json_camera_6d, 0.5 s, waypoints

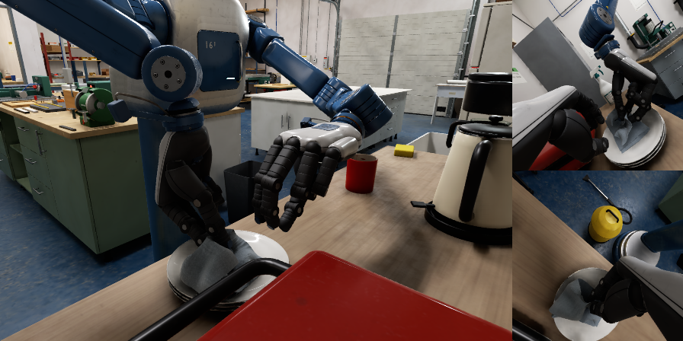R -67 118 520, 57 81 -13, -54 49 68, 0, tips 17 54 178, 34 67 177, 4 73 179, -15 61 79, -31 59 72. L 35 74 509, -35 93 -9, 57 29 77, 31, tips 21 -41 177, 33 -93 178, 9 -93 178, -14 -57 94, -30 -56 85. Camera 344, 0 -95 -32
{"right": {"position": [-0.067, 0.118, 0.520], "rotation": [-0.615, 0.314, -0.723, -0.545, 0.494, 0.678], "gripper": 0.000, "thumb": [0.017, 0.054, 0.178], "index": [0.034, 0.067, 0.177], "middle": [0.004, 0.073, 0.179], "ring": [-0.015, 0.061, 0.079], "little": [-0.031, 0.059, 0.072]}, "left": {"position": [0.035, 0.074, 0.509], "rotation": [-0.744, -0.223, 0.630, 0.568, 0.285, 0.772], "gripper": 0.031, "thumb": [0.021, -0.041, 0.177], "index": [0.033, -0.093, 0.178], "middle": [0.009, -0.093, 0.178], "ring": [-0.014, -0.057, 0.094], "little": [-0.030, -0.056, 0.085]}}

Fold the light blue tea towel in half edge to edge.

{"right": {"position": [-0.066, 0.119, 0.520], "rotation": [-0.615, 0.314, -0.723, -0.545, 0.494, 0.678], "gripper": 0.000, "thumb": [0.025, 0.092, 0.162], "index": [0.029, 0.053, 0.171], "middle": [0.007, 0.057, 0.170], "ring": [-0.015, 0.061, 0.079], "little": [-0.030, 0.059, 0.072]}, "left": {"position": [-0.009, 0.095, 0.493], "rotation": [-0.759, -0.215, 0.615, 0.513, 0.385, 0.767], "gripper": 0.031, "thumb": [0.021, -0.041, 0.177], "index": [0.033, -0.093, 0.178], "middle": [0.009, -0.093, 0.178], "ring": [-0.014, -0.057, 0.094], "little": [-0.029, -0.056, 0.085]}}
